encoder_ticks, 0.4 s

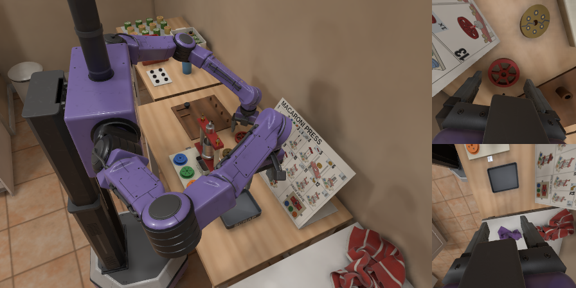R joints 141 66 47 116 -37 -106 -27, 439 -300 1108, -1 0 -100, 98 21 -1, 70. L joints 77 26 77 70 -72 -81 -55, 573 146 830, 0 0 -100, -83 56 0, 94. Torso joints 814. Base. Camera 159 -769 1825, 20 64 -74, 97 -24 5
3654,2800,2583,3364,1624,847,1743,70,2923,2346,2928,2839,1233,1123,1422,94,814,0,0,2048

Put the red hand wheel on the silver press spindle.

3655,2800,2583,3365,1625,846,1743,70,2877,2317,2932,2780,1203,1159,1388,94,814,0,0,2048
